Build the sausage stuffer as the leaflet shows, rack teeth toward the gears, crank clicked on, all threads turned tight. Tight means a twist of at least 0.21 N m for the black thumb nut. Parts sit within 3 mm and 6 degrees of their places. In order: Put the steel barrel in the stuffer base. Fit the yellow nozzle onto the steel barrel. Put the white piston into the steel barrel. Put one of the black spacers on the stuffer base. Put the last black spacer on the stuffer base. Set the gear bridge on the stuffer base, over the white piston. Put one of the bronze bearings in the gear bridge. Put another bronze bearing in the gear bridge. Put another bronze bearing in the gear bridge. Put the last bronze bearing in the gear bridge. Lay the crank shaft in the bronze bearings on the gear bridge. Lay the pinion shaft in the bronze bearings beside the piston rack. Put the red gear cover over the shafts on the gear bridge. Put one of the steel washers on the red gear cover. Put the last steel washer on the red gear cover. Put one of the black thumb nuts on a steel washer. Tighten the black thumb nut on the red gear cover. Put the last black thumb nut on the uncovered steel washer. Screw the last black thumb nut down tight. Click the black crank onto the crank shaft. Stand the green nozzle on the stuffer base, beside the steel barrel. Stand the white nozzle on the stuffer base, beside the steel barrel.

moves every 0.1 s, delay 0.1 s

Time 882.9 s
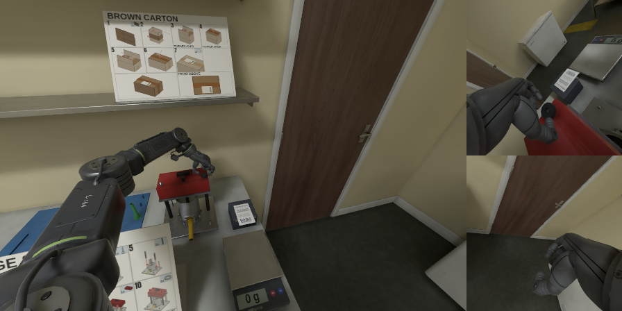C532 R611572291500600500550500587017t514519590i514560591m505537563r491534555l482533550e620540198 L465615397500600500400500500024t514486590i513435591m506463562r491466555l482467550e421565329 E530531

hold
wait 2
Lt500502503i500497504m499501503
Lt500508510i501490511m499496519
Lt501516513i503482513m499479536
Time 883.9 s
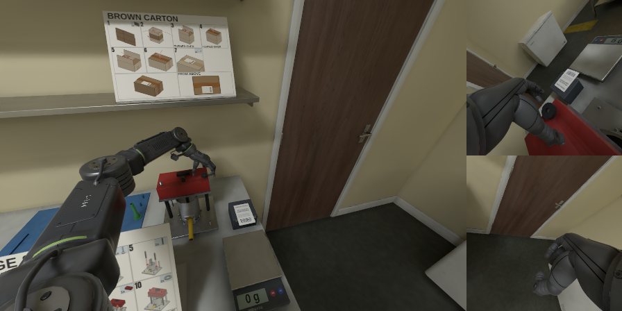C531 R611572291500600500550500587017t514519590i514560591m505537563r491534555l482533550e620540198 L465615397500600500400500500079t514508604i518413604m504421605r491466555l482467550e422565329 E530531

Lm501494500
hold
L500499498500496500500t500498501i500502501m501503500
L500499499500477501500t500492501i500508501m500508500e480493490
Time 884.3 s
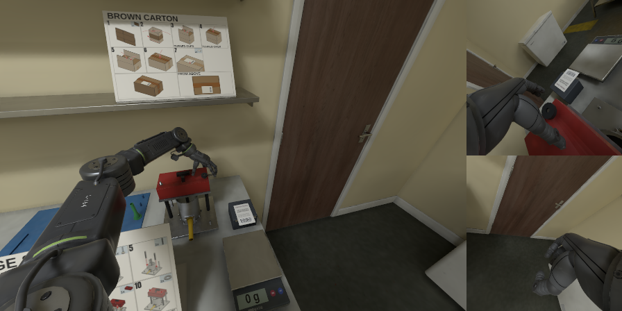C532 R611572291500600500550500587017t514519590i514560591m505537563r491534555l482533550e620540198 L465615397500600500400500500081t513510603i520411604m505411606r491466555l482467550e422565329 E530531

L499499499500454501500t500489501i500512501m500511500
L499499498500438501500t500489501i500512500m500511500
L500499496501431499500i500510500m500511500
L502498496502431498500t500496499i500511500m500512500
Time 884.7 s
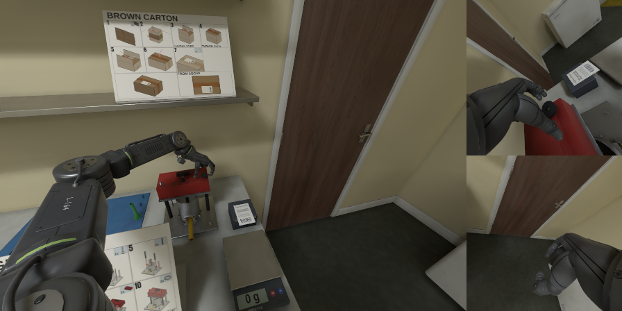C532 R611571291500600500550500587017t514519590i514560591m505537563r491534555l482533550e620540198 L464615397496600499412496453062t513498606i520425606m505423606r491466555l482467550e413563324 E530531

L503498497503432498500t499496498i500510500m500511500
L503497499503431498500t499493499i500504500m500505500
L502497501503428499500t500490500i500503500m500503500e515495510
L501497501504426500500t500497500i500503499m500503499
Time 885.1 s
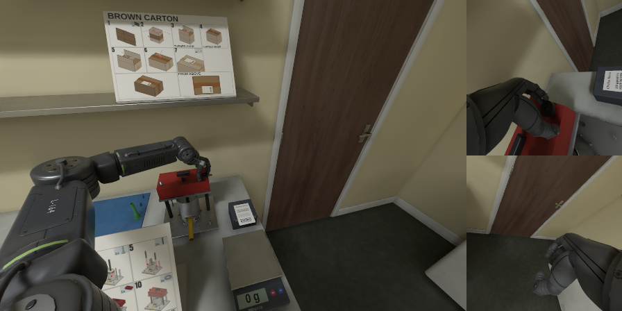C531 R612571291500600500550500587017t514519590i514560591m505537563r491534555l482533550e620540198 L465616396499600497469497405045t512492604i520435606m505434606r491466555l482467550e407560320 E530531

Re500499500 L501497501503425501500i500501500m500501500e539491525
L500498500503441501500t500497500m500501500e538489523
L500498500503463501500t500495500i500502500m500502500l500500499
Lt500499500i500500499m500501500l501500500
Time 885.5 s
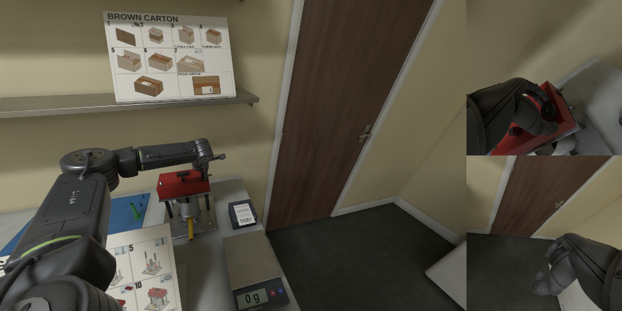C532 R612572291500600500550500587017t514519590i514560591m505537563r491534555l482533550e619540198 L465616397501600499542499409039t513488605i520436606m505436605r491466555l482467550e416559326 E530531

Lt500499500i500499500m500499500e507493503
L499500498m500499500
hold
L500500499
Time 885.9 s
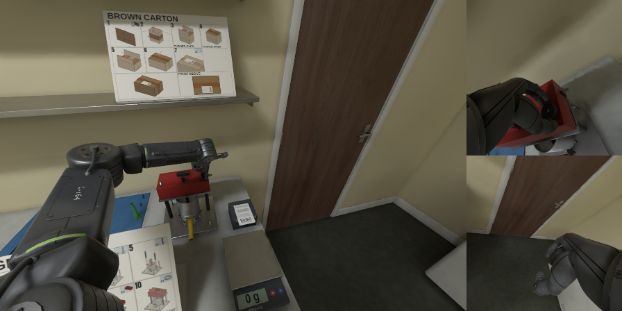C531 R611571291500600500550500587017t514519590i514560591m505537563r491534555l482533550e620540198 L465615397500600501550501413038t513486605i520435605m505436605r491466555l483467550e419556328 E530531

Li500501500
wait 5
L499499498
hold
hold
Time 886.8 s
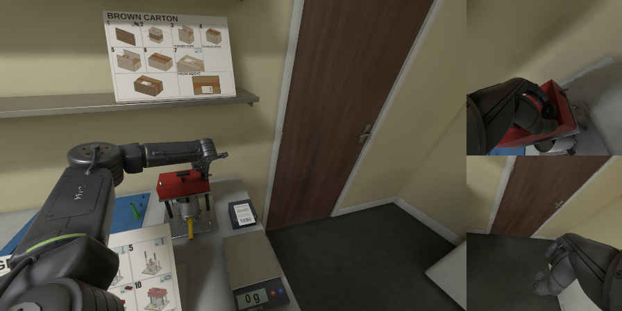C531 R611571291500600500550500587017t514519590i514560591m505537563r491534555l482533550e620540198 L465615397500600500550501413037t513486605i520436605m505436605r491466555l483467550e419556328 E530531

L499499499
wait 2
L500500499500501500500t500499500i500502500m500501500
Lt500495500i500505500m500505500e504496502
Li500505500
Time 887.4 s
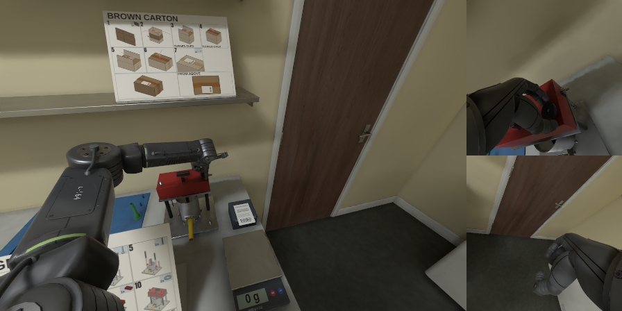C532 R611571291500600500550500587017t514519590i514560591m505537563r491534555l482533550e620540198 L465615397500600500550501413036t513485605i520437605m505437605r491466555l483467550e419556328 E530531

L499499499500505500500t500495500i500506500m500505500
L499499499499524500500t500495500i500505500m500505500
L499499499499546500500t500495500
L499499498500563500500t500494499i500503499m500502499
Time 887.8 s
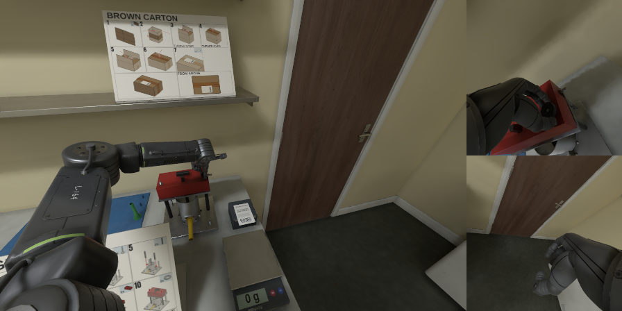C532 R611571291500600500550500587017t514519590i514560591m505537563r491534555l482533550e619540198 L465615397500600499537500407025t513480605i520443606m505443605r491466555l483467550e418555327 E530531

L499499498500571500500t500488497i499507498m500504498r500500497l500500498e470506480
L499499498500572499500t501483495i499510497m500507497
L499499499501570499500t500485495m500508497l500500498
L499498499501569498500t501487496i499511497m500509497r500500498l501500498
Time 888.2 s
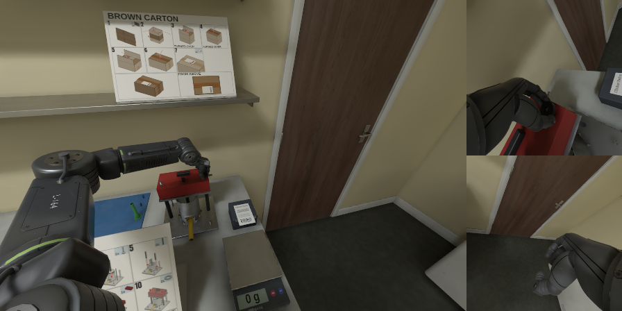C532 R612572291500600500550500587017t514519590i514560591m505537563r491534555l482533550e620540198 L465616396498600497463497407022t513477604i520442606m505443605r492466553l482467548e409557321 E530531

L499498499501568498500i498511497r500500498
L500498499501569498500r500500498l500500498
L500498499501571497500r500500498l500500498
L501498498501560496500e546508528
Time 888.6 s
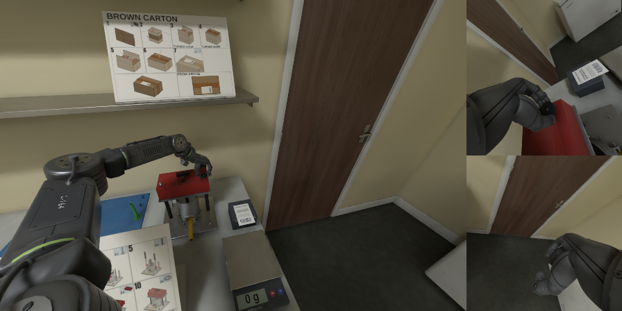C532 R611572291500600500550500587017t514519590i514560591m505537563r491534555l482533550e619540198 L464616397497600499409496458022t513477604i520442606m505443605r492466551l482467546e410560322 E530531

L501498497500539496500r500500498l500499498
L501497497
hold
Lm500507497r500499499l500499499
